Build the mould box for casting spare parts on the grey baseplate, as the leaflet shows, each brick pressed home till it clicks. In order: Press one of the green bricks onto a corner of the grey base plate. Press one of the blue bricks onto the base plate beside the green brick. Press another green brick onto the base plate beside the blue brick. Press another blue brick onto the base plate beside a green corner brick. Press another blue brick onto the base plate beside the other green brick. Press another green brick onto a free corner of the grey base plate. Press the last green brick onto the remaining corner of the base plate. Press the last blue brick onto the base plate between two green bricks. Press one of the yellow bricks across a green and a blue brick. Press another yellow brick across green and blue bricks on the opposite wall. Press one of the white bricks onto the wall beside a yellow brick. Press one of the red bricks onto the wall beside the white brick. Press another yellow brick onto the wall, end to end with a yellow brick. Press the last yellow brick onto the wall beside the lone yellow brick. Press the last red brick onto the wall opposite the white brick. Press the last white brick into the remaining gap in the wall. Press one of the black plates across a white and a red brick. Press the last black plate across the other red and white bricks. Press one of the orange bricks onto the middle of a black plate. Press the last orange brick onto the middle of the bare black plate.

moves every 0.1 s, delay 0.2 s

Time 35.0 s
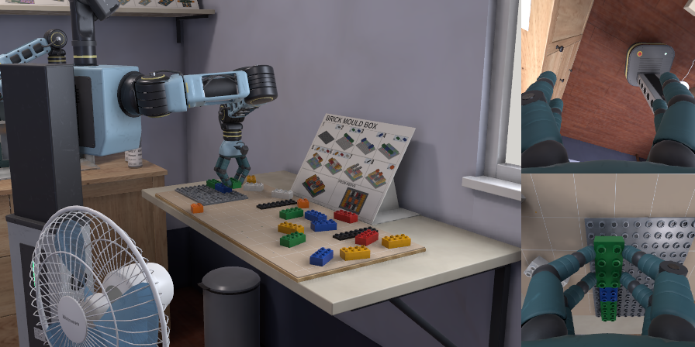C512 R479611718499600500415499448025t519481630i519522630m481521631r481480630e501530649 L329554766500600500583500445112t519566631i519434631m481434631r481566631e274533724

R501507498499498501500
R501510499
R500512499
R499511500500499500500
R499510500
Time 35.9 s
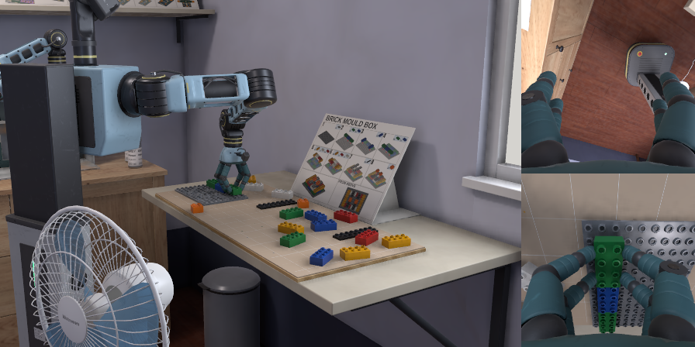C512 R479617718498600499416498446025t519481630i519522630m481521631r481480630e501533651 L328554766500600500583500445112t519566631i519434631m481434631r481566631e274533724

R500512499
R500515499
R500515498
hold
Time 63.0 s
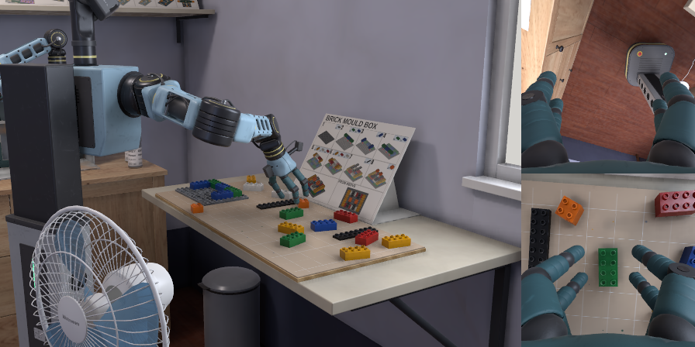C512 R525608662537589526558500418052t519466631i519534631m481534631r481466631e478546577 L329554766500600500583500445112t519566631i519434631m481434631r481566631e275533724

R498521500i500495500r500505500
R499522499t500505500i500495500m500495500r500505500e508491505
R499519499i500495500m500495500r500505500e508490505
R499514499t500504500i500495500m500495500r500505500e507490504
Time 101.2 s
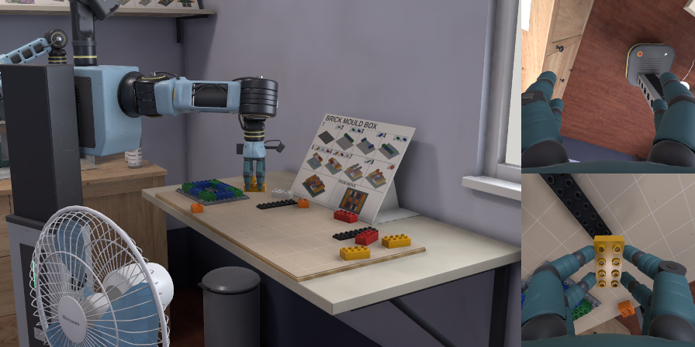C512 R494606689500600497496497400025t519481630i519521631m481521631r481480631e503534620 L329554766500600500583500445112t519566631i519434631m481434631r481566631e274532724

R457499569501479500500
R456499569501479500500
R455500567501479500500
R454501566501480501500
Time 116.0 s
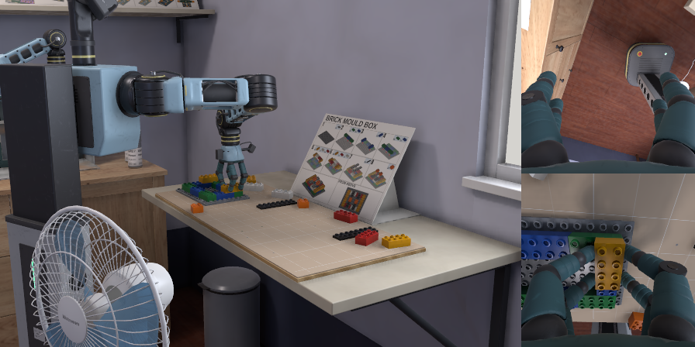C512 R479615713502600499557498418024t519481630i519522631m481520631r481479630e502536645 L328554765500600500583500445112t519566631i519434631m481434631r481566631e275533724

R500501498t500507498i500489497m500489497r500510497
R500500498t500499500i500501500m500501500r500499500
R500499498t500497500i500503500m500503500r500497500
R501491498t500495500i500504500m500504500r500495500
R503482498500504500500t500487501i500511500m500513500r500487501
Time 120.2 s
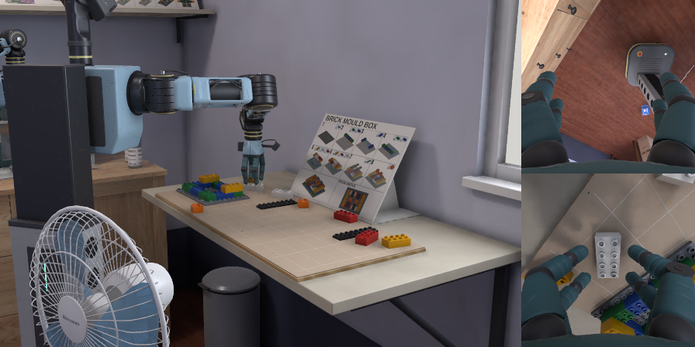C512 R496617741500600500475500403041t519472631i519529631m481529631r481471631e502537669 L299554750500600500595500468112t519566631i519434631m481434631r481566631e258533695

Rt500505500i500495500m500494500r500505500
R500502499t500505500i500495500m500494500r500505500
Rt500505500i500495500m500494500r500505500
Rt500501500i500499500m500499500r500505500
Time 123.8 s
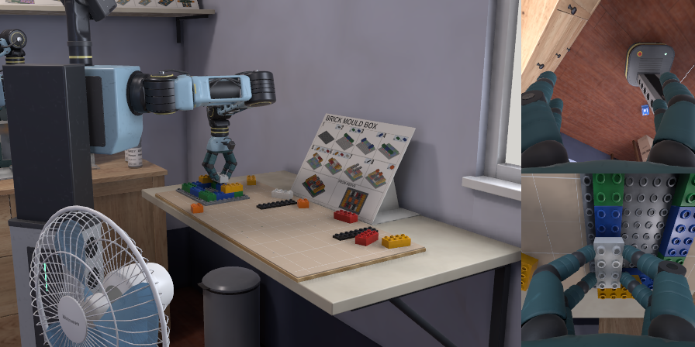C512 R467612738499600499416499446024t519480630i519521631m481521631r481480630e501535673 L299554750500600500595500468112t519566631i519434631m481434631r481566631e258533695

R500509499
R500512499t499524489
R500515499
R500515499
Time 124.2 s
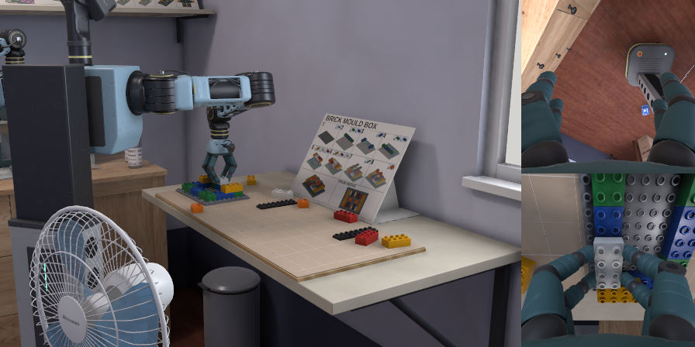C512 R467613738499600500416499446024t519480630i519521631m481521631r481480630e501535673 L299554749500600500595500468112t519566631i519434631m481434631r481566631e258533695

hold
hold
hold
R501506499t500519492i500471487m500471486r500529487
R501500499t500507498i500490497m500489497r500510497
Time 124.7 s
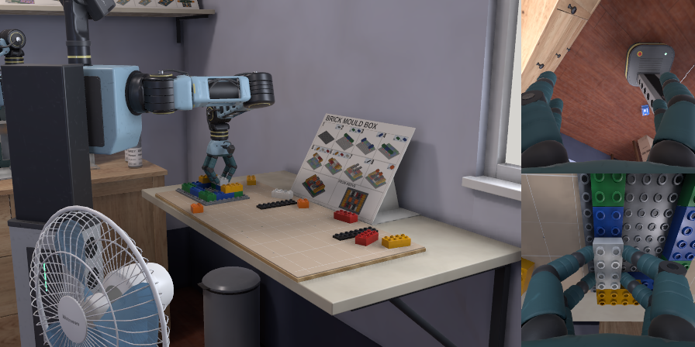C512 R467614738499600500416499446024t518480630i519521630m481520631r481479630e501536673 L299554749500600500595500468112t519566631i519434631m481434631r481566631e258533695

Rt500499500i500501500m500501500r500499500
R501498499t500497500i500503500m500503500r500497500
R503491496t500495500i500504500m500504500r500495500
R508484492t500487501i500511500m500512500r500487500
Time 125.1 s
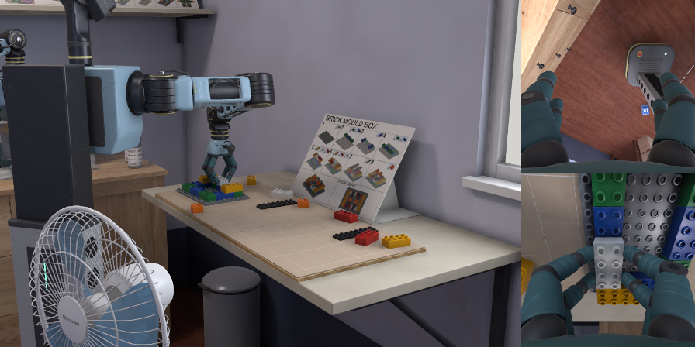C512 R468614738499600500416499446029t519478630i519524631m481523631r481478630e501536673 L299554750500600500595500468112t519566631i519434631m481434631r481566631e258533695

R522481479500499500500t500489501i500511500m500512500
R537484465500498500500i500508500m500508500r500492500
R549490454
R556494448500498500500
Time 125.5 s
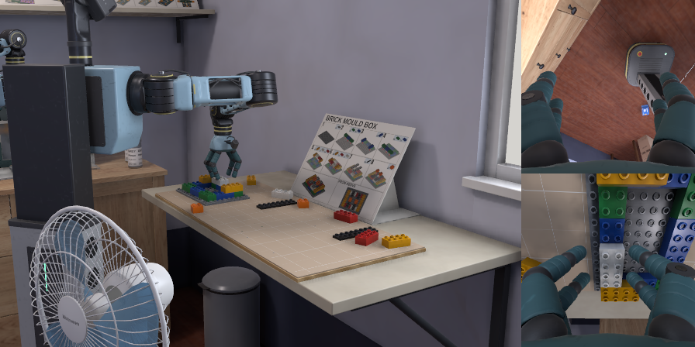C512 R474609733499600500416499445050t519467631i519533631m481533631r481467631e504534664 L299554750500600500595500468112t519566631i519434631m481434631r481566631e258533695

R559497446
R560499445499498499500
R560500444
R560500444499498499500
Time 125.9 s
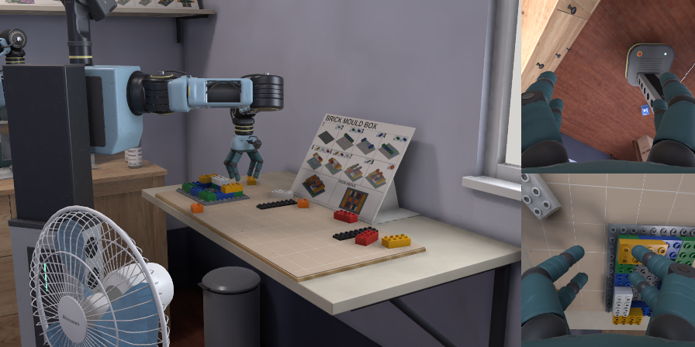C512 R493607715498600501418499443052t519466631i519534631m481534631r481466631e506536641 L299554750500600500595500468112t519566631i519434631m481434631r481566631e258533695

R561500444
R561500444499498499500e484507455
R561500443499498499500e484509461
R560501444
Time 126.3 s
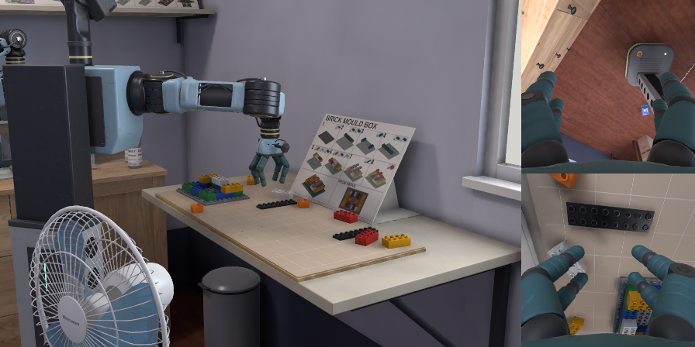C512 R514607696499600500419499442052t519466631i519534631m481534631r481466631e502537622 L299554750500600500595500468112t519566631i519434631m481434631r481566631e258533695

R559501444499498499500
R560501444
R560500444500498499500
R560501444500498499500e496502493
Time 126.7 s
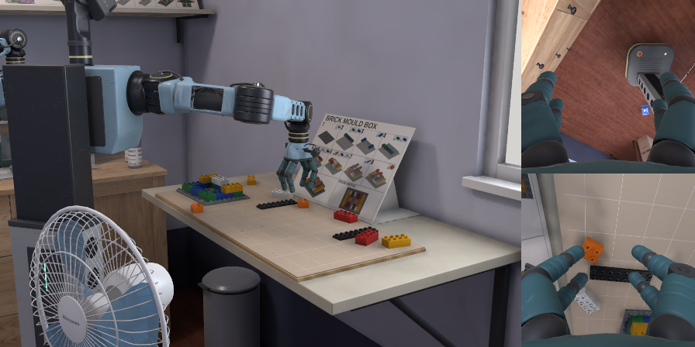C512 R535607678499600500420499440052t519466631i519534631m481534631r481466631e497539612 L299554750500600500595500468112t519566631i519434631m481434631r481566631e258533695

R557502447e499502499
R552504451499499498500e503501505
R541506461499499498500e505500508
R529508472e503500507
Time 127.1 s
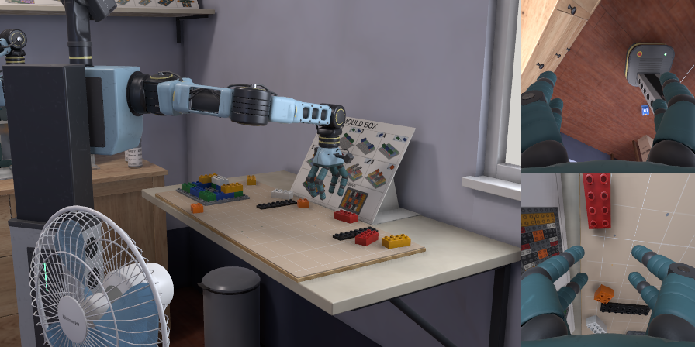C512 R554608660498600501421499438052t519466631i519534631m481534631r481466631e497540611 L300554750500600500595500468112t519566631i519434631m481434631r481566631e258533695

R516505484
R507502493
hold
hold
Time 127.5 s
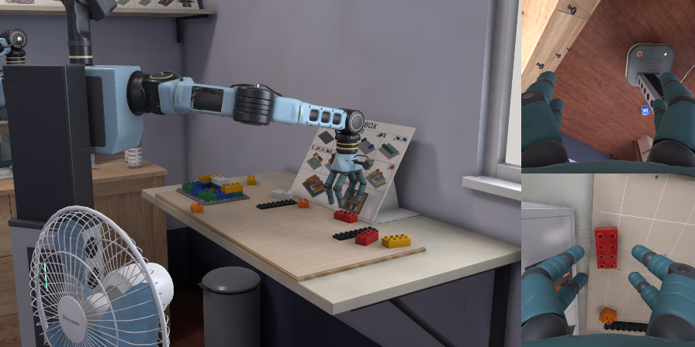C512 R562610652499600500422500438052t519466631i519534631m481534631r481466631e498540614 L300554750500600500595500468112t519566631i519434631m481434631r481566631e258533695

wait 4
R499500500
hold
hold
hold
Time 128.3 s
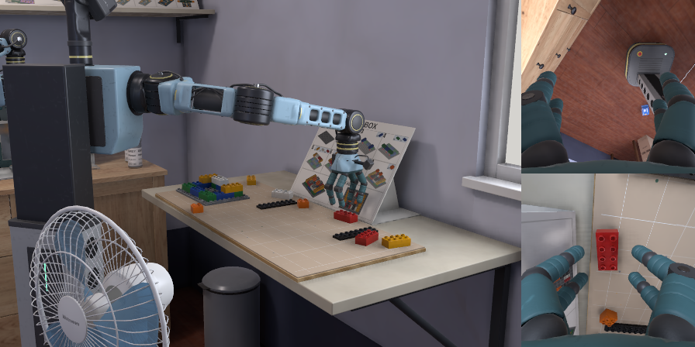C512 R562610652500600500422500438052t519466631i519534631m481534631r481466631e498540614 L300554750500600500595500468112t519566631i519434631m481434631r481566631e258533695

R500509500t500505500i500495500m500495500r500505500
R500518501500499500500
R500523501t500505500m500495500
R499521500t500505500i500495500m500495500r500504500
R499516500t500505500i500495500m500495500r500504500
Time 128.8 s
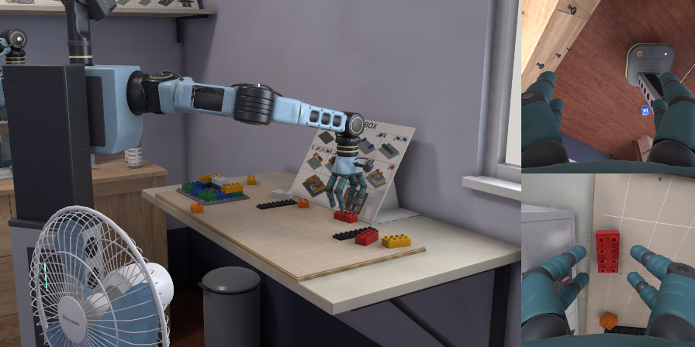C512 R562614653500600500422500437044t519470631i519531631m481530631r481470631e499540615 L299554750500600500595500468112t519566631i519434631m481434631r481566631e258533695

R499511499t500505500m500495500r500504500
R499506499t500505500i500495500m500495500r500504500
Rt500505500i500496500m500495500r500504500
Rt500505500i500496500m500495500r500504500
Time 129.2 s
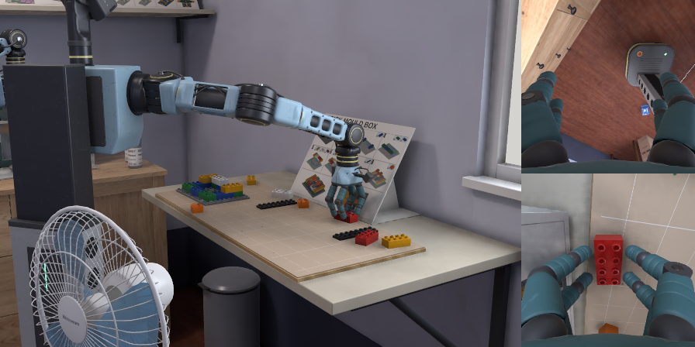C512 R562620653500600500422500437034t519475631i519526631m481525631r481473631e499540617 L300554750500600500595500468112t519566631i519434631m481434631r481566631e258533695

Rt500502500i500496500m500495500r500504500
Rt500499500i500501500m500500499r500504500
Rt500506498i500492498m500492497r500507498
R499494500t500516494i500477492m500477491r500521492
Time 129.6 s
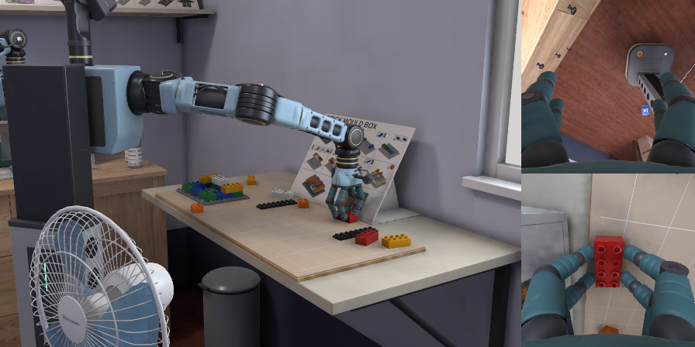C512 R562620653500600500422500437029t519478631i519524631m481522632r481477631e499540617 L300554750500600500595500468112t519566631i519434631m481434631r481566631e258533695

R498483501t500525489i500464483m500464482r500534484
R490471507500501500500t500526488i500462480m500462479r500536481
R477462518e491501483
R462462530500502500500e490501482
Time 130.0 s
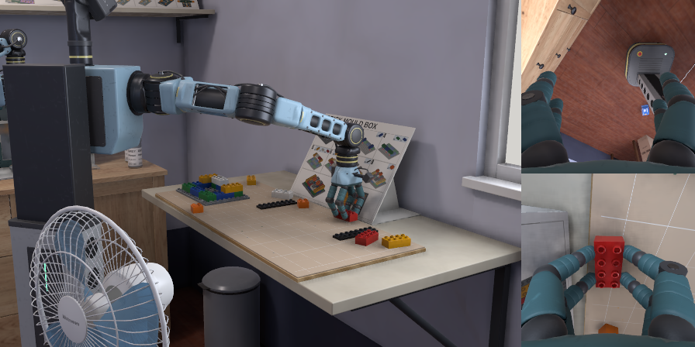C512 R562617653500600500422500437025t519480630i519522631m481520631r481479630e499540615 L300554750500600500595500468112t519566631i519434631m481434631r481566631e258533695

R450469541e492503487
R441479547500502501500
R437488551500502502500
R435495552500502502500
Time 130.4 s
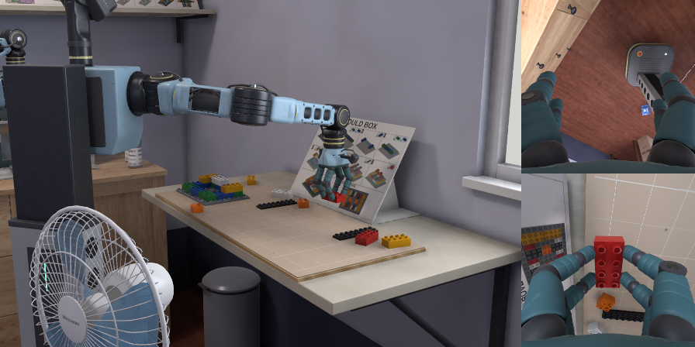C512 R549605664501600500421501439025t519481630i519522631m481520631r481479630e495540610 L299554750500600500595500468112t519566631i519434631m481434631r481566631e258533695

R435498553500502502500
R434499553500502502500e512498522
R434499553
R434499553500502502500
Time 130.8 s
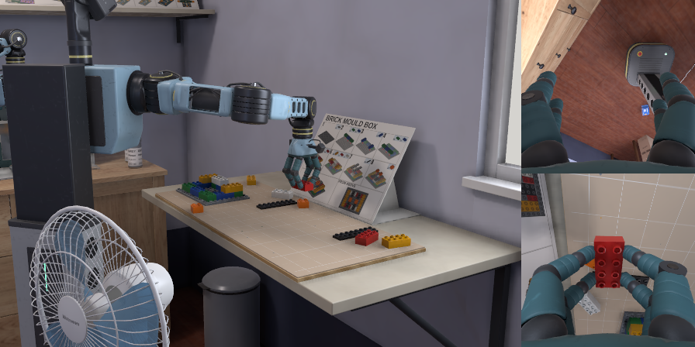C512 R527603682500600499420500441025t519481630i519522631m481520631r481479630e498539614 L299554750500600500595500468112t519566631i519434631m481434631r481566631e258533695

R434500553
R434500553501502501500
R434501552501502501500
R436502550501502501500e510492562
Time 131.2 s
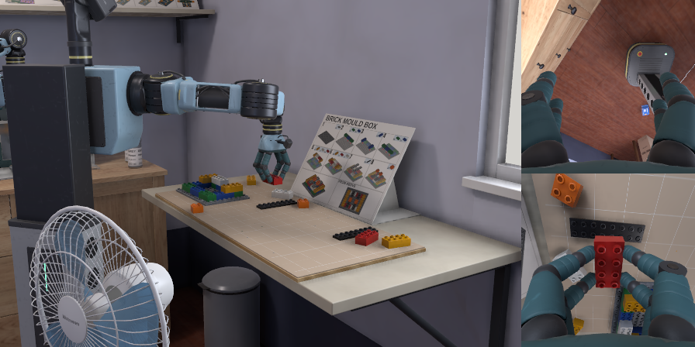C512 R505603701500600499418499442025t519481630i519522631m481520631r481479630e504537628 L299554750500600500595500468112t519566631i519434631m481434631r481566631e258533695

R438503548500502502500e504490565 Le501497498
R447505541
R460507531
R475507519501501501500
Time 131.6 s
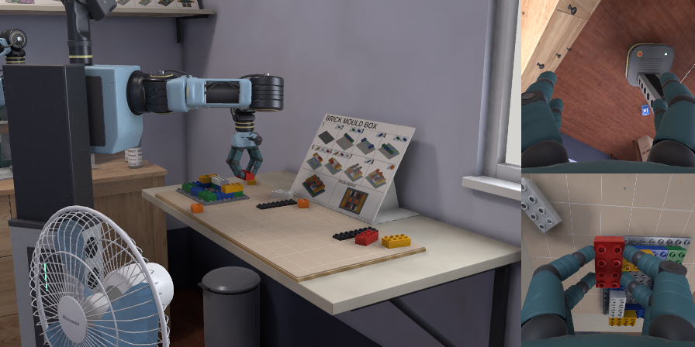C512 R484604718499600498417498444025t519481630i519522631m481520631r481479630e506534650 L299554750500600500595500468112t519566631i519434631m481434631r481566631e258532695

R487505509
R495502502
hold
hold
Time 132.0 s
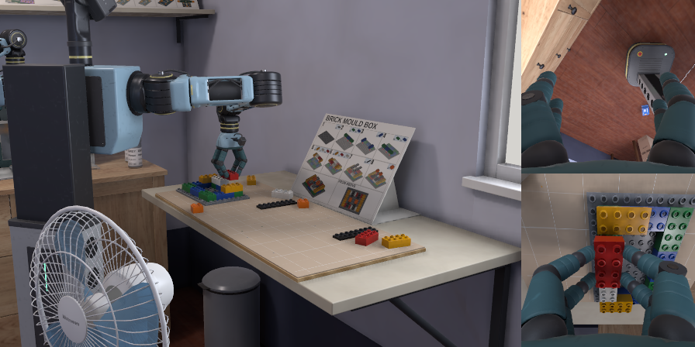C512 R476606725498600499416498445025t519481630i519522631m481520631r481479630e505534657 L299554750500600500595500468112t519566631i519434631m481434631r481566631e258532695

hold
R500503499504499502500
R500506499507499503500
R500507499
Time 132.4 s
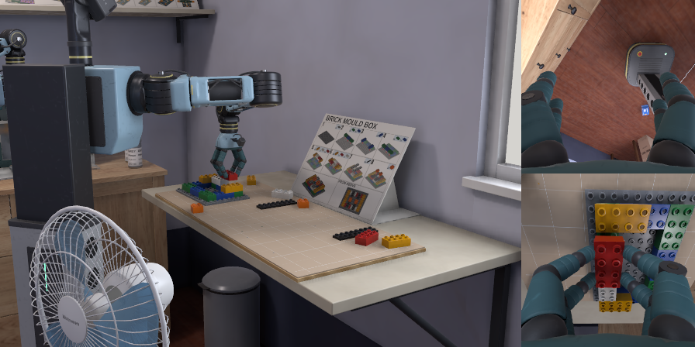C512 R476607725498600500417498445025t519481630i519522631m481520631r481479630e506534656 L299554750500600500595500468112t519566631i519434631m481434631r481566631e258532695

R500506499
R501504498
R501502497
R501501497498500499500t500524489i500463479r500535481
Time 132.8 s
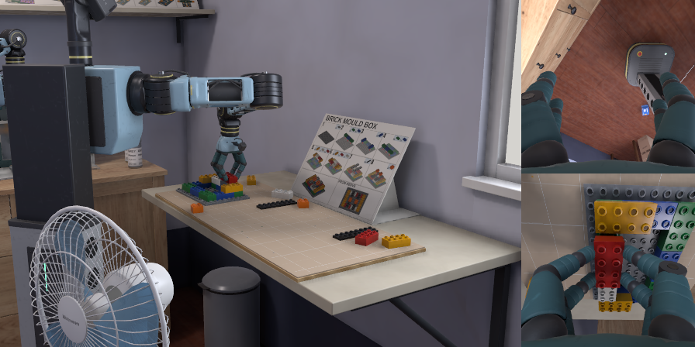C512 R476609725495600505417499444025t519481630i519522631m481520631r481479630e506535654 L299554750500600500595500468112t519566631i519434631m481434631r481566631e258532695

R500502498496500497500
R499505500495500497500
R499507501496500497500
R499507500
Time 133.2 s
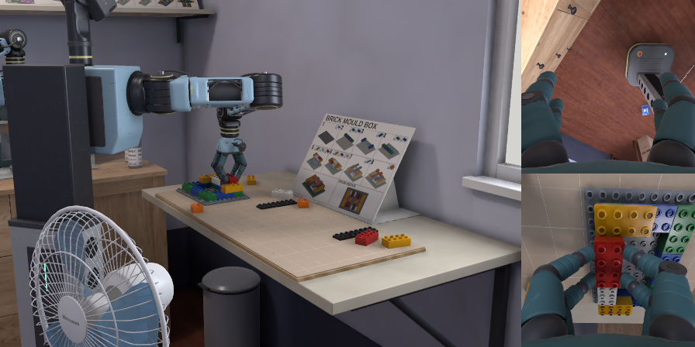C512 R476610725498600501417499444025t519480630i519521631m481520631r481479630e506535656 L299554750500600500595500468112t519566631i519434631m481434631r481566631e258532695

R500506500
R500505499
R500505499
R500506499
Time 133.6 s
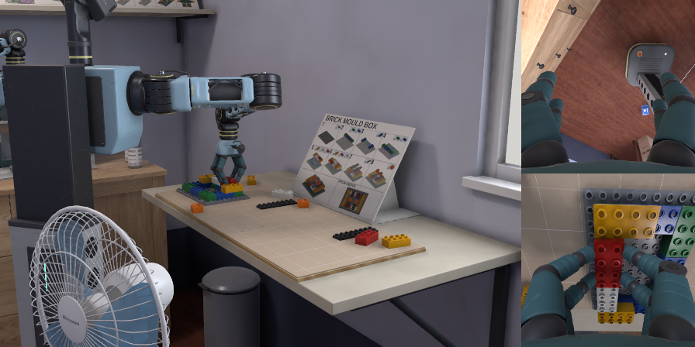C512 R476612725499600499417499444025t519480630i519521631m481520631r481479630e505535658 L299554750500600500595500468112t519566631i519434631m481434631r481566631e258532695

R500509499
R500511499
R500515499
hold
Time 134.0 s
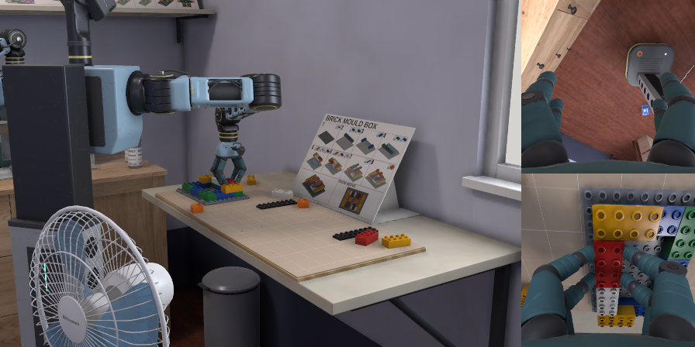C512 R476614725499600500417499444024t519481630i519521630m481520630r481479630e505536658 L299554749500600500595500468112t519566631i519434631m481434631r481566631e258532695

R500512499
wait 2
R500506499t500513495i500480492m500480492r500520492
R500500499t500501500i500501500m500501500r500501500
R500499499t500498500i500502500m500502500r500498500
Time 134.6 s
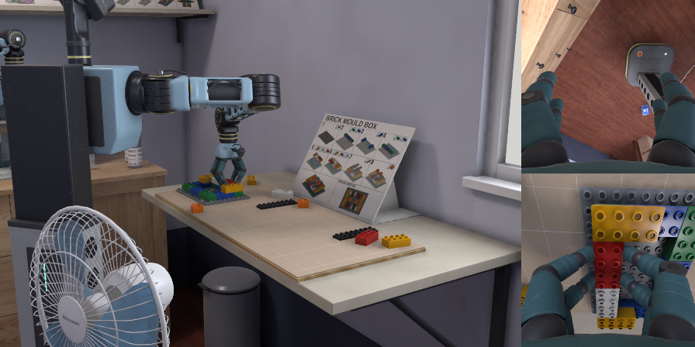C512 R476614725500600500417500444025t519480630i519521630m481520630r481479630e505536659 L299554749500600500595500468112t519566631i519434631m481434631r481566631e258532695

R500498500t500496500i500504500m500504500r500496500
R500489500500501500500t500489500i500510500m500510500r500489500
R502480505500503500500t500487500i500512500m500513500r500488500
R510478523500510500500t500491501i500509501m500510501r500492501
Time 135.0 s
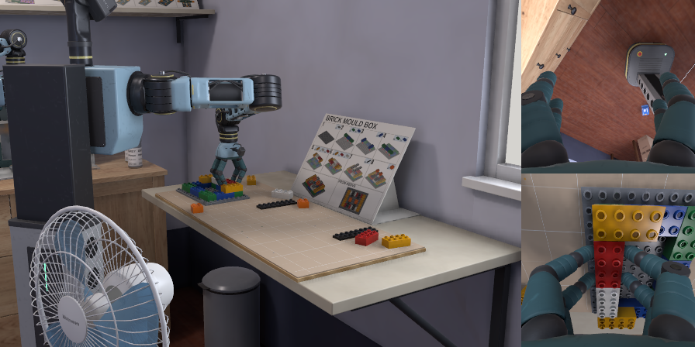C512 R476613726499600499417499445035t519475630i519526630m481525630r481474630e505536658 L299554750500600500595500468112t519566631i519434631m481434631r481566631e258532695

R520483544500517500500i500504501e492493532
R527490562500524500500m500501500e485494550
R530495572501527499500
R530499572501527499500
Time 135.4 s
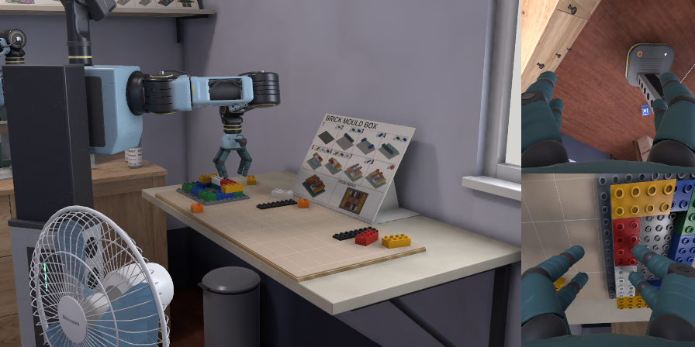C512 R481607738499600499409498459052t519466631i519534631m481534631r481466631e503534667 L299554750500600500595500468112t519566631i519434631m481434631r481566631e258532695

R528503567502525498500
R522507551502521498500
R515509535502515498500
R508507519502509499500
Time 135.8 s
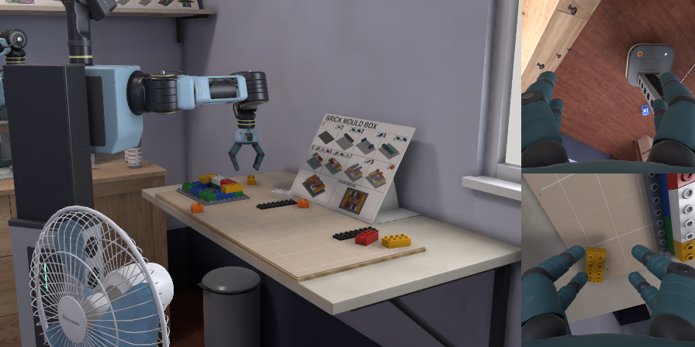C512 R491608761499600499401499488052t519466631i519534631m481534631r481466631e493536687 L299554750500600500595500468112t519566631i519434631m481434631r481566631e258532695

hold
hold
hold
hold
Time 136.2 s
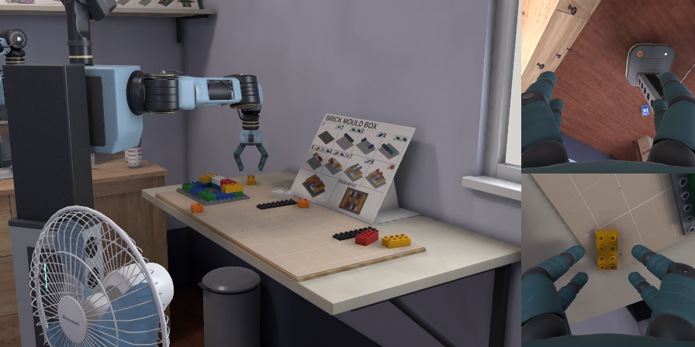C512 R493610766499600500400499496052t519466631i519534631m481534631r481466631e489538691 L299554750500600500595500468112t519566631i519434631m481434631r481566631e258532694

hold
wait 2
R501500498
hold
hold
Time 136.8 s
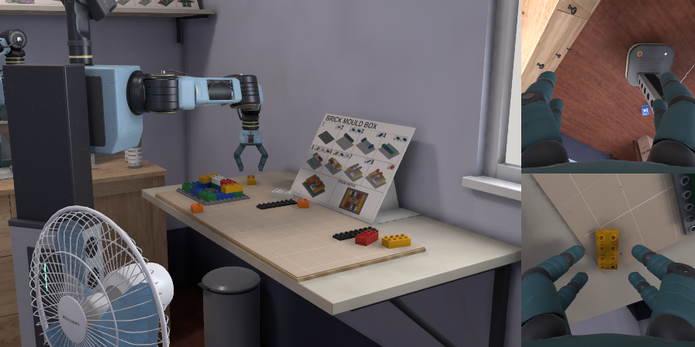C512 R493610766500600500400500496052t519466631i519534631m481534631r481466631e490538691 L299554750500600500595500468112t519566631i519434631m481434631r481566631e258532695

R501500499
hold
hold
hold
R500509499t500505500i500495500m500495500r500505500
